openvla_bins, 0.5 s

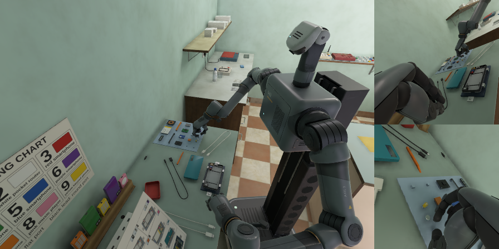R 83 73 1303, 3 80 60, -97 18 -19, 3, tips 17 32 107, 25 61 109, 6 44 75, -13 40 66. L 118 317 749, -8 47 88, 40 82 -40, 0, tips 16 -41 123, 24 -52 125, 6 -50 124, -13 -52 121. Base. Camera 1687, -3 -80 -60

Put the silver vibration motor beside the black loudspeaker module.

124 132 124 130 186 171 10 128 128 128 128 128 128 128 128 128 128 128 128 128 128 128 128 128 128 0 128 128 128 128 128 128 128 128 128 128 128 128 128 128 128
